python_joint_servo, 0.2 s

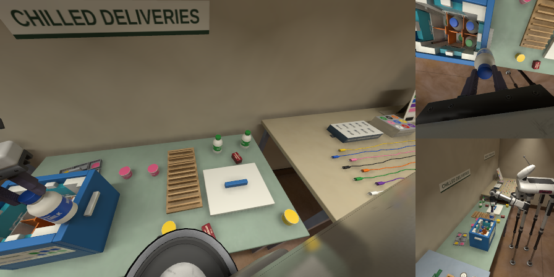R joints -105 109 65 111 63 106 -23, 524 283 359, -1 0 -100, 17 -99 0, 31. Torso joints 604. Base. Camera 246 -32 660, 66 -28 -70, -39 -92 0
arm.servo_j([-1.828, 1.894, 1.137, 1.929, 1.096, 1.846, -0.407])
arm.gripper.move(0.031)
torso.move(0.604)
base.move(0.000, 0.000, 0.000)

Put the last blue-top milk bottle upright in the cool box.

arm.servo_j([-1.788, 1.909, 1.216, 1.743, 1.162, 1.851, -0.101])
arm.gripper.move(0.021)
